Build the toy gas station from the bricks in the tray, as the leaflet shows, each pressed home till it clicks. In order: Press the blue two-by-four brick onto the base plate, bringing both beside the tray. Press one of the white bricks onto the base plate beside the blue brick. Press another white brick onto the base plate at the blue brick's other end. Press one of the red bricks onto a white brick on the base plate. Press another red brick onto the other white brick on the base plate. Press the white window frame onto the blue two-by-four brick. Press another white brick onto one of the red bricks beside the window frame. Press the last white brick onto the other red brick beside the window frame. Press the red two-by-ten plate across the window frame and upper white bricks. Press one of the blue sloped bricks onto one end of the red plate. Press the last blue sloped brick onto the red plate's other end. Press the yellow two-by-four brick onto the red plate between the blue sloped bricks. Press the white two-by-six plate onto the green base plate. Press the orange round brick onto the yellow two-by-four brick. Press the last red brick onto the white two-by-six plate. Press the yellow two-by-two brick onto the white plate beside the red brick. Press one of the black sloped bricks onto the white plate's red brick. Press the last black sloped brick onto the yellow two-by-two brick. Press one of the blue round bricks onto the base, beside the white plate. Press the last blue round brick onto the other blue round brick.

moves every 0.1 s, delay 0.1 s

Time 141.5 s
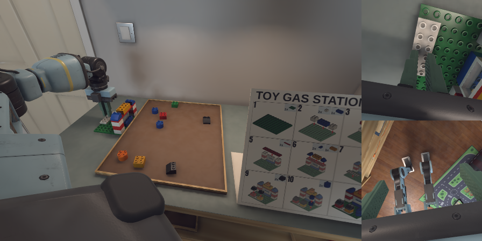C535 R559565234499600500560501420110e603523172 L415599408500600500598500481013e392540334 E553534

L500513500
L500515500
L500519500
L500521500
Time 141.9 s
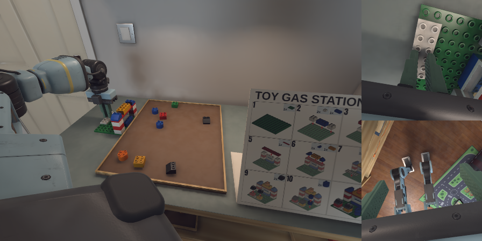C535 R559566235499600500560501420110e603523173 L415601409501600502598500481013e392540335 E553534

L500518500
L500513500498500501500
L500505500
L500501500
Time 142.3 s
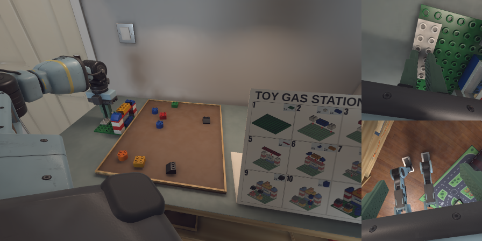C535 R559566234499600500560501420110e603523173 L415601408500600501598500481013e392540334 E553534

L500500500
hold
hold
L500492495500499500500
L499486488500498500533
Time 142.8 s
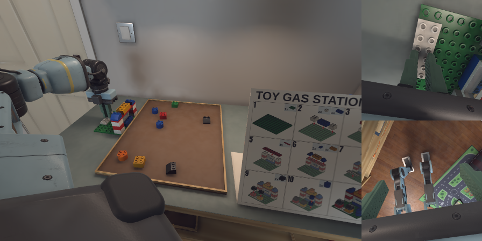C535 R559565234499600500560501420110e603523172 L415599407500600500598500482013e392539333 E553534

L496487472500496500500
L495493457500496500500e472484466
L494495448500496500500e470484459
L496496444500496499500e473483457
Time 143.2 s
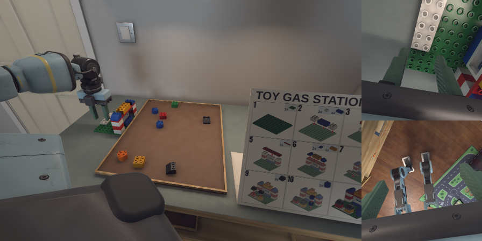C535 R559565234499600500560501420110e603523172 L413595391499600501599501487046e381533321 E553534

L502496443499495499500e478484459
L510495445499495499500e483487463
L521495449499496500500e489490472
L532495455499496500500e494491482
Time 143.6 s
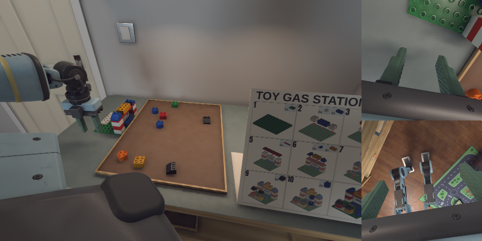C535 R559565234499600500560501420110e603523172 L417593368500600501600500494046e374527305 E553534

L542495463499496500500e500495497
L547496469499496500500e505498510
L549496474499496499500e508502519
L547496478499496499500e510505524
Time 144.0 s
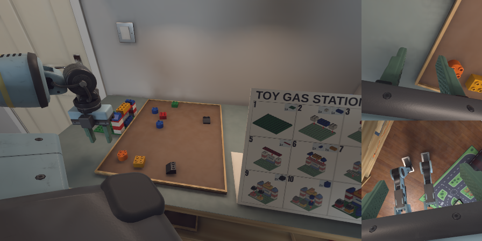C535 R559565234499600500560500420110e603523172 L436591353500600501600500500046e375526307 E553534

L539497483500496500500
L529498487
L516499493
hold
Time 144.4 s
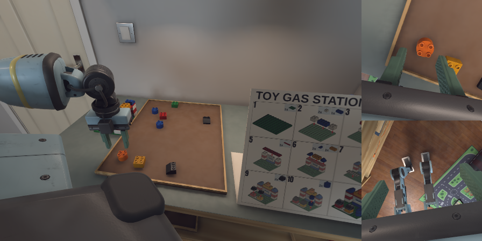C535 R559566234499600500560500420110e603523172 L448590347500600501600500503046e379528315 E553534

hold
hold
L500500500
hold
L500506500
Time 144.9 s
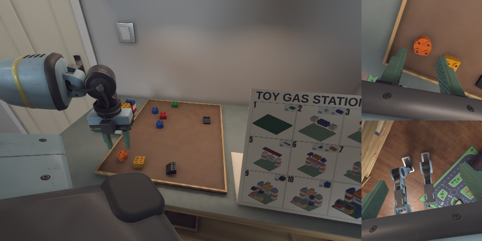C535 R559566234499600500560501420110e603523172 L448591347500600501600500503046e379528315 E553534

L501516499500499500500
L501522499
L501522500
L500516500
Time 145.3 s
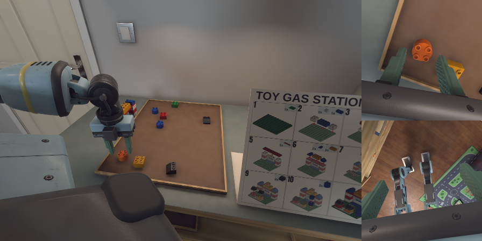C535 R559566234499600500560501420110e603523172 L449599347500600500600500504046e380528317 E553534

L500509500
hold
hold
L500500500500500500460
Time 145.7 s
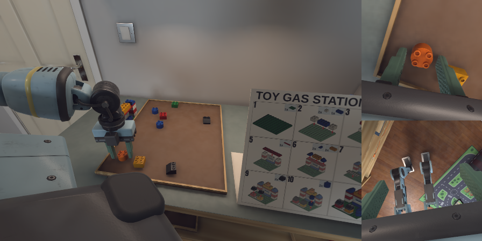C535 R559566234499600500560501420110e603523172 L449601347500600500600500504046e380528317 E553534

L500500500500500500460
L500500500500500500460
L500500500500500500469
hold
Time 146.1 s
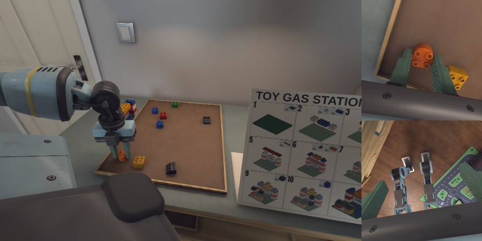C535 R559566234499600500560501420110e603523172 L449601347500600500600500504030e380528317 E553534

hold
L500487501e497503497
L499473502
L498461508500502500500
L497455517499503500500
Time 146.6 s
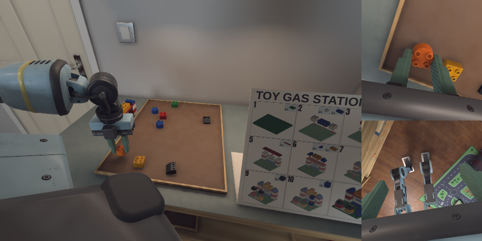C535 R559565234499600500560501420110e603523172 L448591349500600501600500503030e379528316 E553534

L494460532499505500500
L491470545500506500500e509507516
L488481554500506500500e512511521
L487489558500506500500
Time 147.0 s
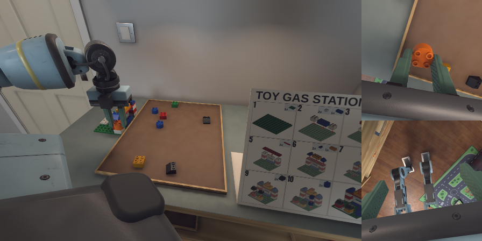C535 R559565234499600500560501420110e603523172 L445576366501600500600499495030e383530321 E553534

L487493560500506501500
L488494559501506501500
L489496552501506501500
L491498543501506501500
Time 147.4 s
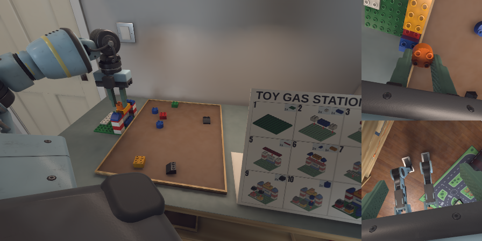C535 R559565234499600500560501420110e603523172 L440573390501600499599499486030e392536333 E553534

L493503529501505501500
L496507516501503500500
L498505507
hold
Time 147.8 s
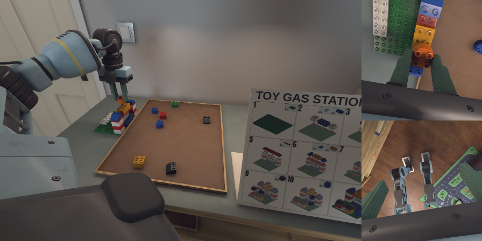C535 R559565234499600500560501420110e603523172 L438575399500600500598499481030e396539337 E553534

hold
hold
L500506501
L499511501
L499510501
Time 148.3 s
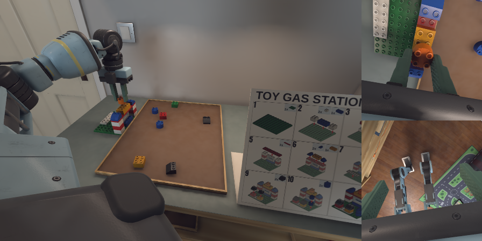C535 R559565234499600500560501420110e603523172 L438576399500600500598500481030e396539337 E553534

L500506500
L501503500
L500502500
L500502502
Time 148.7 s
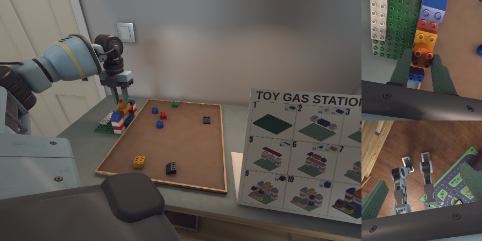C535 R559565234499600500560501420110e603523172 L437579399500600500598500481030e395538336 E553534

L501502502
L502503500
L502503498
L499504498
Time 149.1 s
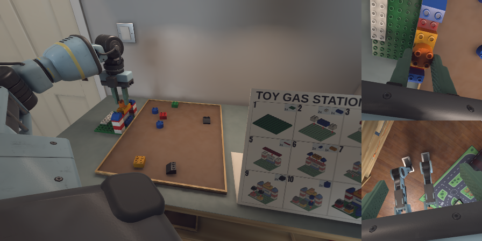C535 R559565234499600500560501420110e603523172 L438579400500600500598500482030e395538337 E553534

L497506499
L498510500500500500500
L499513500
L500507500
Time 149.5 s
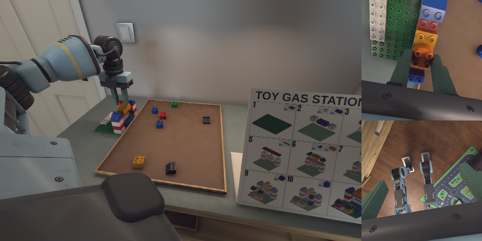C535 R559566234499600500560501420110e603523173 L437580400501600501598499482030e394538336 E553534

L500504500
L499503500
hold
hold
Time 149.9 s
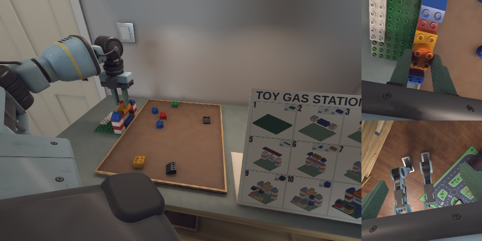C535 R559565234499600500560501420110e603523172 L438580399501600501598499482030e395538336 E553534

L500500500500500500500
hold
hold
hold
L500500500500500500511
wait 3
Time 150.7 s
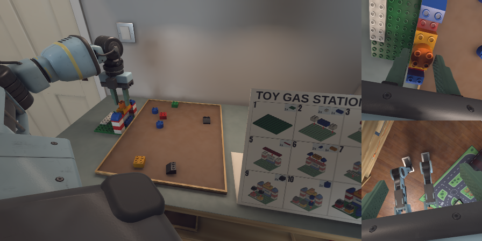C535 R559565234499600500560501420110e603523172 L438580399501600501598499482041e395538336 E553534

L500496500499503500500
L500487501499511501500
L506479502499520501505
L522477506499528500500
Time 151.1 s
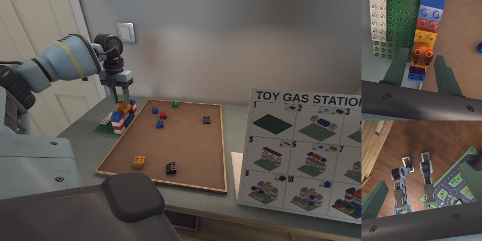C535 R559565234499600500560501420110e603523172 L438576400500600500596500471045e397539338 E553534

L536485510500532500500
L546501513500534500500
L551514514500534500500
L552520514500534500500e544516519
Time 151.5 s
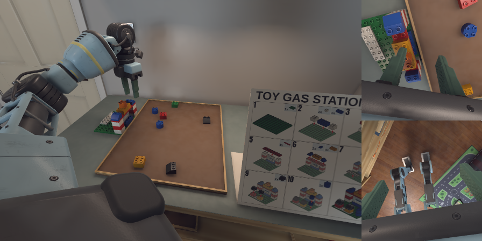C535 R559565234499600500560500420110e603523172 L454572404501600500571499430046e414550348 E553534

L548523513500534500500e539510514
L543525511501533500500e533506511
L535529509501531500500
L521528506500524500500
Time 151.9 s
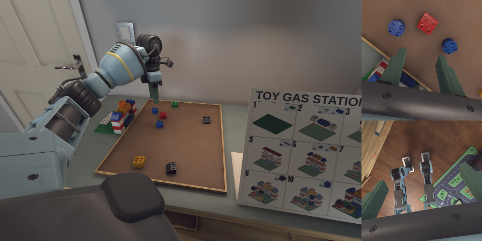C535 R559565234499600500560500420110e603523172 L474583409500600500529500404046e429554353 E553534

L509524503500515500500
L502512501501507499500
hold
L500499500500500500500
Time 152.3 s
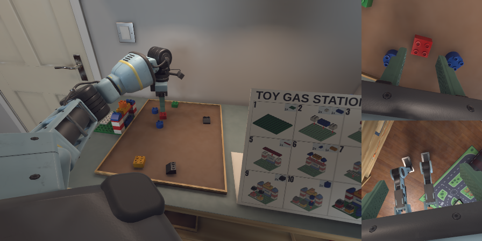C535 R559565234499600500560501420110e603523172 L477591410500600500510500400046e430556353 E553534

hold
hold
L499510500500501500500
L498520500500503500500
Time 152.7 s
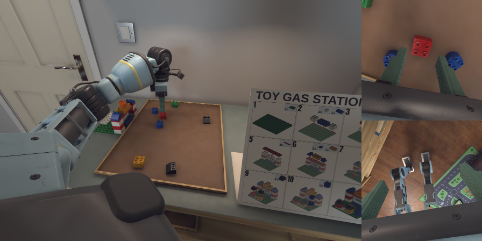C535 R559565234499600500560501420110e603523172 L478591410500600500510500400046e430556353 E553534

L498523500
L499519500
L499512500
L499506500
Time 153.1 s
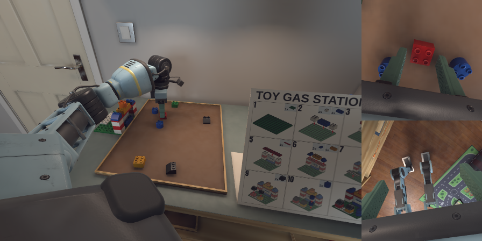C535 R559565234499600500560501420110e603523172 L477600410500600500507500400046e428559352 E553534

L500502500
hold
L500500500500500500460
L500500500500500500460
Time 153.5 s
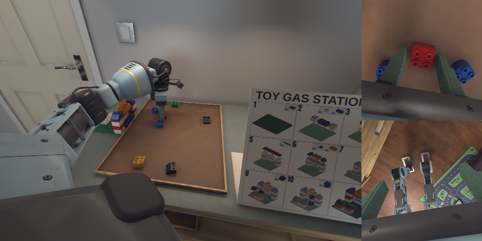C535 R559565234499600500560501420110e603523172 L477600410500600500507500400043e428559352 E553534

L500500500500500500464
hold
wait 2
L500487500
L499473500
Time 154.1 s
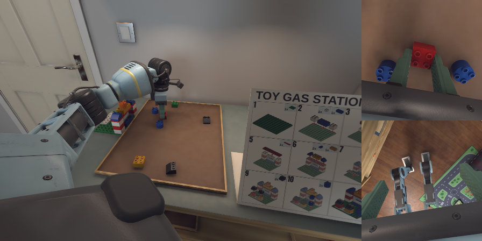C535 R559565234499600500560501420110e603523172 L477600410499600500507500400030e428558352 E553534

L493461501500501500500
L485456501500503500500
L471459503500504500500
L458467504500504500500
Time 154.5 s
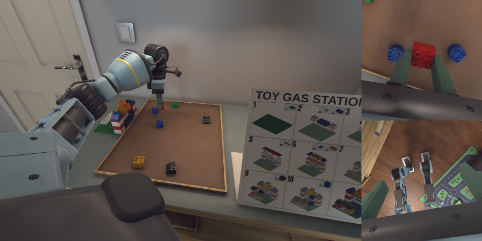C535 R559565234499600500560501420110e603523172 L472583411500600501504500400030e427553353 E553534

L448477505499504500500
L443486505499505500500
L442490505500505500500
L442492505500505500500
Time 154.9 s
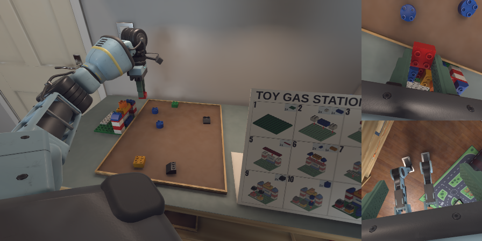C535 R559565234499600500560501420110e603523172 L450574413500600500497500400030e415548349 E553534

L442495504500505500500
L443501504500505500500
L450517504500505501500
L461534504500505501500
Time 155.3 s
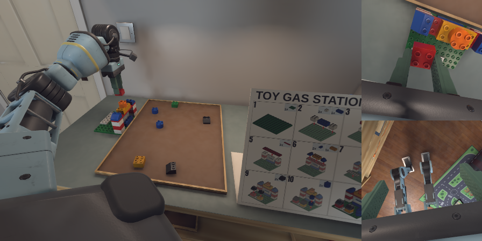C535 R559565234499600500560501420110e603523172 L425574415501600500490500401030e406545344 E553534

L476541502500504500500
L488539501501504500500
L496530500501504500500
L499520500500503500500
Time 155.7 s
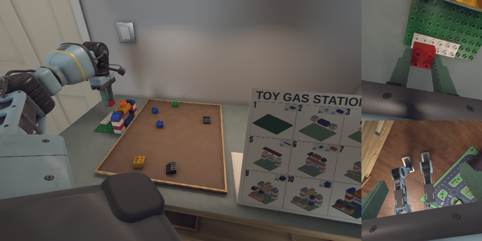C535 R559565234499600500560501420110e603523172 L416590416500600500483500401030e400544341 E553534

L500510500
hold
hold
hold
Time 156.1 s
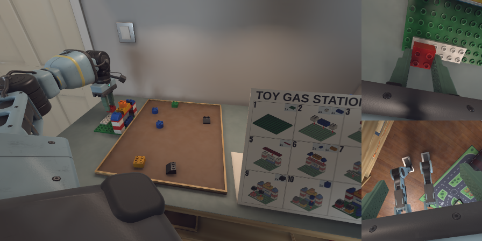C535 R559565234499600500560501420110e603523172 L416594416500600500481500402030e400544341 E553534

L500505501
L500510502
L500510502
L500506501
L500503500
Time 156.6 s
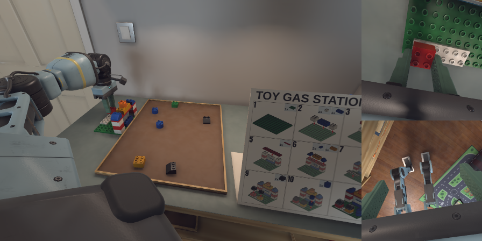C535 R559565234499600500560501420110e603523172 L416597416500600500481500402030e401544341 E553534

L500502500
L502502500
hold
L500502499
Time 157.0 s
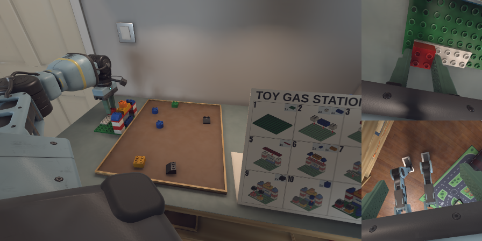C535 R559565234499600500560501420110e603523172 L416598417500600500481500402030e401544341 E553534

L498503498
L497504500
L499506503
L500510502
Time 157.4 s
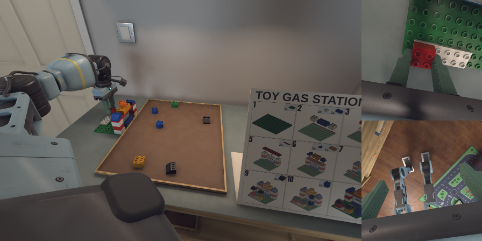C535 R559565234499600500560501420110e603523173 L416598417500600500481500402030e401545341 E553534

L500512501
L500507500
L500503500
hold
